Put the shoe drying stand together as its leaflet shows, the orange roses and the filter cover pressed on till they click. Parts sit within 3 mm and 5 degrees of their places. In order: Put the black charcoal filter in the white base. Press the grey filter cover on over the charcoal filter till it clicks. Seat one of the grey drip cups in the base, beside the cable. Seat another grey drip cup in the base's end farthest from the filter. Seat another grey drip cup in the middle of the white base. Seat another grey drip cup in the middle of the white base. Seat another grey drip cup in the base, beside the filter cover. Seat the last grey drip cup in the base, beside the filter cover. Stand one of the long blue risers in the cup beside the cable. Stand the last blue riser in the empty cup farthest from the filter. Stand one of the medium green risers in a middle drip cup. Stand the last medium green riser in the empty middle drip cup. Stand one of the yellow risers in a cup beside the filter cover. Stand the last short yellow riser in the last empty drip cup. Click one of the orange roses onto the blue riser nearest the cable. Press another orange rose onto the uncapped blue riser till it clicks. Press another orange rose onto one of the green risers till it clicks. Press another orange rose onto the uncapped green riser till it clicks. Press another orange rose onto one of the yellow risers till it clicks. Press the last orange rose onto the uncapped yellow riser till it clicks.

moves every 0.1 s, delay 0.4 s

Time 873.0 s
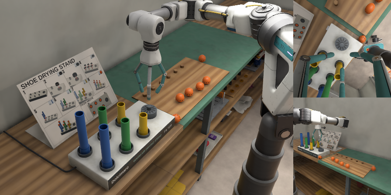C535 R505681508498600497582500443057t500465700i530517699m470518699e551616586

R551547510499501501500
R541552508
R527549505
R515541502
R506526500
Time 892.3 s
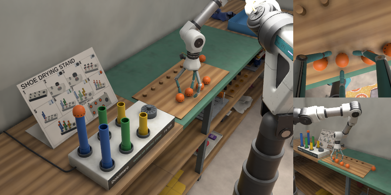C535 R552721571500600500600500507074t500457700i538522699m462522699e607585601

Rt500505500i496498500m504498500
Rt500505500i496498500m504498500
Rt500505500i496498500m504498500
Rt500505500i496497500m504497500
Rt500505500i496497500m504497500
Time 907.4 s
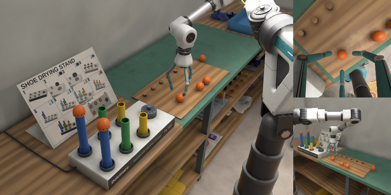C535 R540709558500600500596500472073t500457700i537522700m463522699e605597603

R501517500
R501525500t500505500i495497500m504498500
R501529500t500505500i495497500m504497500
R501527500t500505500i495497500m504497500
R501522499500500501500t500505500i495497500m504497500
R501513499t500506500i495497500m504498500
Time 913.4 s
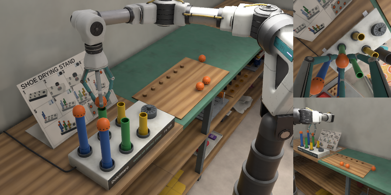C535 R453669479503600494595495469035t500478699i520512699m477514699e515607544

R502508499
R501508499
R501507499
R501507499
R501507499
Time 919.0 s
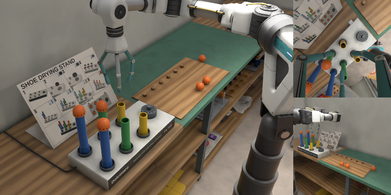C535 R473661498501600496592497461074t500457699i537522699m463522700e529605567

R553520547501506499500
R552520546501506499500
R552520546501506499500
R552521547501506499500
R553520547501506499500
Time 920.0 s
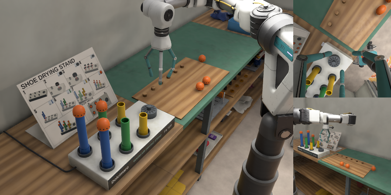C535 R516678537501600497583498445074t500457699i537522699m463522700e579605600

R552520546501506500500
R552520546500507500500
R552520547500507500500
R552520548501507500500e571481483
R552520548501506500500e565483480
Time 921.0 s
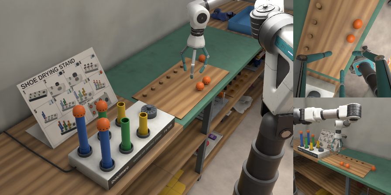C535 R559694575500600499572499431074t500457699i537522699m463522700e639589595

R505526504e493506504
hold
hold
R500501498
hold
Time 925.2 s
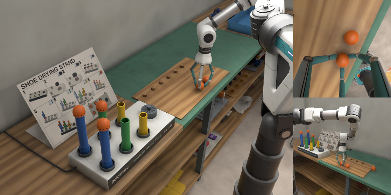C535 R569721585500600500569500427036t500476698i522513699m480512699e638593596

R472465460500498499500
R466472452500497499500
R462476447500496499500
R461478445e450516515
R461478444499497500500e446519513
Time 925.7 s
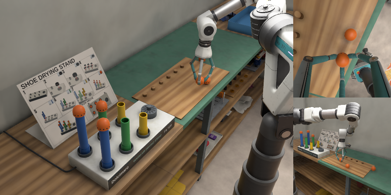C535 R565708580500600500569500428036t500476698i522513699m480512699e640591595

R461478444499497500500
R461478445499497500500
R461478444500497500500
R462479444500497500500
R462478444499497500500
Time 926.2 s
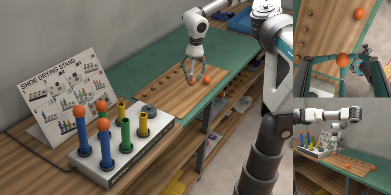C535 R550698559500600499572499431036t500476698i522513699m480512699e619597602

R462478445499497500500
R462478445499497500500
R462478444500497500500
R462478444500497500500
R463478444500497500500e432503469
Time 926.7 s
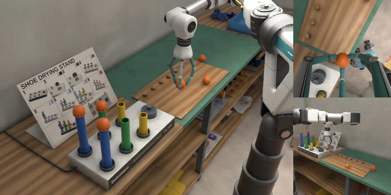C535 R533689537501600499575499434036t500476698i522513699m480512699e588604602

R463478445499497500500e438499467
R463478445499497501500e442496464
R463478445499497501500
R463478444500497501500
R463478444500497500500
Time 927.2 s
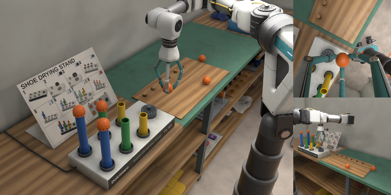C535 R516679515501600498578498437036t500476698i522513699m480512699e557607590

R463478444499497500500
R462478445499497501500
R463478445499497501500i484489495
R463479445500497501500
R463480445500497501500
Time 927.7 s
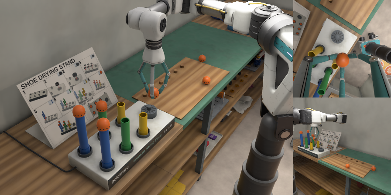C535 R500670493502600498580497441036t500476698i522513699m480512699e533605572

R466488449500497501500
R472501457499497501500t500513497i483489494m518489493
R480515469t500515496i480487493m521487492
R489525482t500513497i482489494m518489493
R496525492t500512497i483490494m516490494
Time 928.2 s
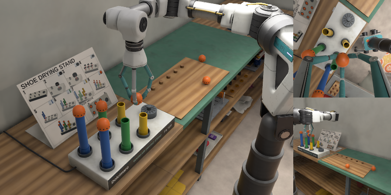C535 R483662471502600498583497444036t500476698i522513699m480512699e518601550

R499517497
Ri483490495e500500500
hold
hold
hold
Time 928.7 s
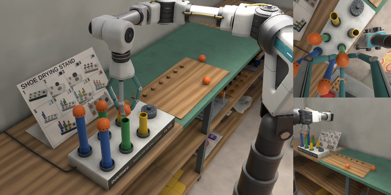C535 R476668461502600497584497446036t500476699i522512699m480512699e515605542

hold
hold
R503500499
hold
R503500500
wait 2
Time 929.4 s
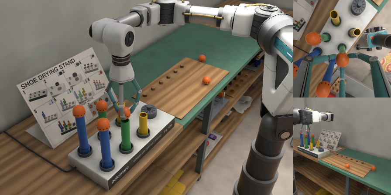C535 R476669461501600497584497446036t500476699i522512699m480512699e515605542

R502501499
hold
Rt500515496i480489493m519487493
R501502499499500500500t500523493i470483488m528482488
R501503498498500500500t500524492i469482487m530481487
R501505498
R502506499
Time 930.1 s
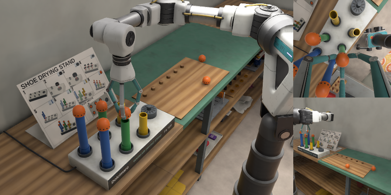C535 R477669461501600497584497446036t500476699i522512699m480512699e515605543

R502507499499500500500
R502508499
R501508499
R501508499
R501508499
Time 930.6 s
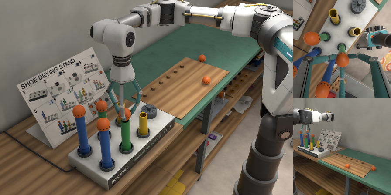C535 R476670461501600495584496446035t500476698i522513699m480512699e515606544

R501508499
R501508499
R501508499
R502508499t500525492i468480486m532480485
R502510499t500528491i464477484m537477483
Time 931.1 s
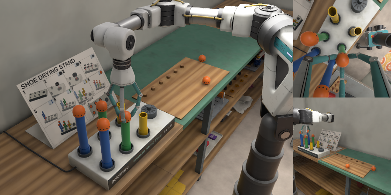C535 R476673461501600494584496446035t500476698i522513699m480512699e515608544

R502512499t500532489i460475481m541475480
R501514499t500534487i459474479m542474478
R501516499t500533488
R500501499500500500500t500534487i458475480m543475478
R501500499
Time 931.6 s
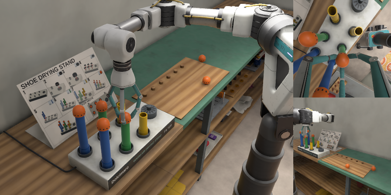C535 R476675461501600494584496446035t500477698i521513698m480512699e515608544

hold
hold
hold
hold
R502502498500500499500t500527491i466479485m535479484
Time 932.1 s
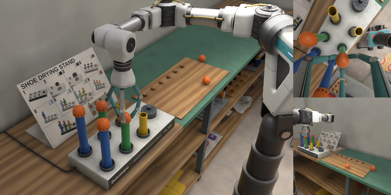C535 R476675461501600494584496446034t500477698i521513698m480512699e515608544

Rt500511497i486492496m514492496
Rt500499500i500500501m499500500
R502502499t500499500i501500500m499501500
Rt500499500i501501500m499501500
R502502499t500498500i501501500m499501500
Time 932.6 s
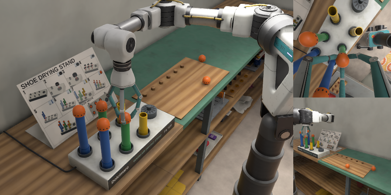C535 R476675461501600494584496446035t500477698i521514698m480512699e515608544

Rt500495500i504502500m495503500
Rt500490501i508503500m491505500
Ri506502500m493504500
Rt500496501
Ri501500501m499500500
hold
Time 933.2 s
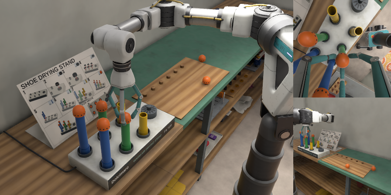C535 R477675461502600494584496446046t500471698i525516699m475515699e515608544

hold
R501486499t500494500i505503500m495503500
R502471500t500492500i507504500m493504500
R503454502
R506447507
R512455520
R519470534
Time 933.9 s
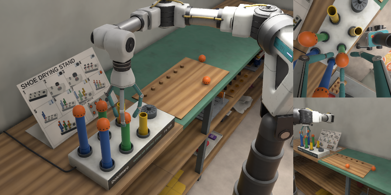C535 R476672461502600494584495446067t500460699i535520700m465520699e515607544

R526490548501500500500
R530503558
R532511562
R533514563
R534515563
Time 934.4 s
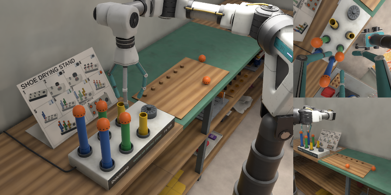C535 R482656470501600494584496446073t500457699i537521700m463522699e519600553

R535515563501499499500
R534515563
R534515563
R534515563502500500500
R534515563
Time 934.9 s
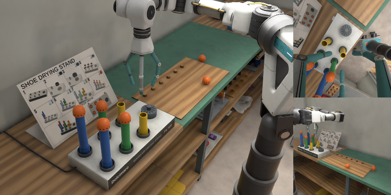C535 R495661496501600494584497446073t500457699i537521700m463522699e537604576

R534515563
R534515563
R534515563
R533514563
R534514563
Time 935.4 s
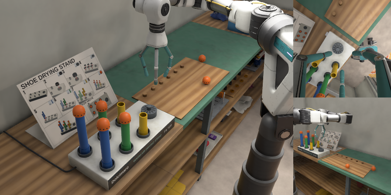C535 R509667522500600496585497447073t500457699i537521700m463522699e563605594

R533514563501500500500e575491512
R534515563e574491506
R533515563e572492502
R534515564501500500500e568494498
R534515564
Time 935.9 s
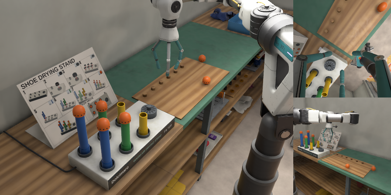C535 R523673548501600496585497447073t500457699i537521700m463522699e595601603

R533514563
R534515563502499500500
R534515563
R534515563e541496489
R533515564e537498489
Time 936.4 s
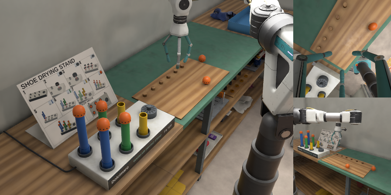C535 R537679575501600497585498447073t500457699i537521700m463522699e621599601

R533514564e530501490
R533514564e525501491
R533514563e519502493
R532515563e516504494
R533515563502500500500e510504496
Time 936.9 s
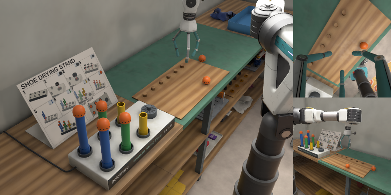C535 R551685601501600498585498448073t500457699i537521700m463522699e638597597

R533515563e505506498
R533515563e501508500
R532515563e498510501
R532515564e492513504
R532515563502500501500
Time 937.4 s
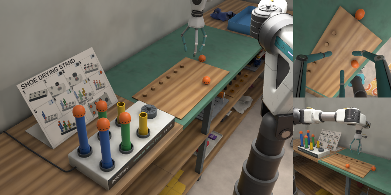C535 R565691627500600498585499448073t500457699i537521700m463522699e645598594

R531516562
R528525555
R524534546
R516538530
R509535516e482522505
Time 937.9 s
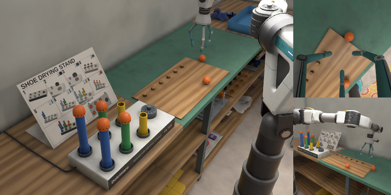C535 R579697653500600499585500448073t500457699i537521700m463522699e643602595

R503524505e488517503
hold
hold
hold
hold
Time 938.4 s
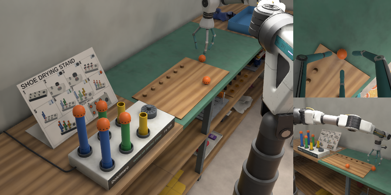C535 R586710666500600499585500448073t500457699i537521700m463522699e637609597

hold
hold
R499500498
R498500497
hold
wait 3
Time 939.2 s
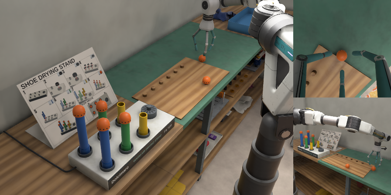C535 R585711666500600500585500448073t500457699i537521700m463522699e637610597

R499508498t500504500i496498500m504498500
R499517497500499499500t500505500
R499525497i495497500m504497500
R499528498t500504500i495497500m504497500
R500525498t500504500i495497500m504497500
R500520498t500504500i495497500m504498500
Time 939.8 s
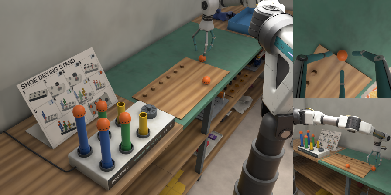C535 R585713666500600500585500448067t500460699i535520700m465520699e636610597

R500512498t500504500i495497500m504498500
R500506498t500504500i495497500m504498500
Rt500504500i495497500m504498500
Rt500504500i495497500m504498500
Rt500504500i495497500m504498500
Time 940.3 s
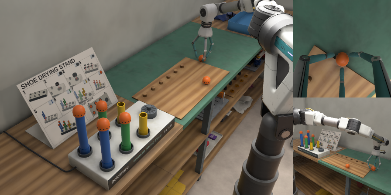C535 R585723666501600500586499448053t500466699i528516700m471517699e633614598

Rt500504500i495497500m504498500
Rt500504500i495497500m504498500
Rt500500501i498499499m501499500
Rt500507498i489494496m510494497
Rt500515495i480489492m520489493
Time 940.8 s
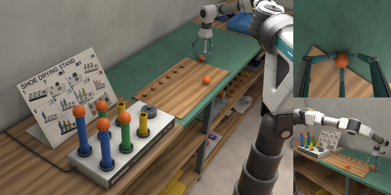C535 R585723666500600500586500448039t500473699i520512700m476514700e633615598

Rt500520493i475486490m526486490
hold
R500500498t500517495m525485491
Rm524484491
hold
hold
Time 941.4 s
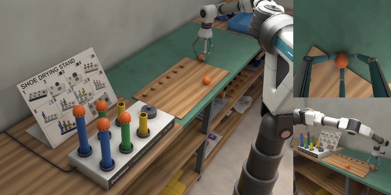C535 R585723666500600500586500448035t500476698i518511699m478514699e633615598

R500487498
R499473496e503493500
R494462488
R487460476
R476466461
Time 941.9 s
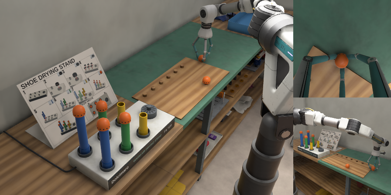C535 R585723666500600500586500448035t500476698i518511699m478514699e633614598

R467474450
R463481442499500500500e504490499
R461484440
R461485439
R461485439
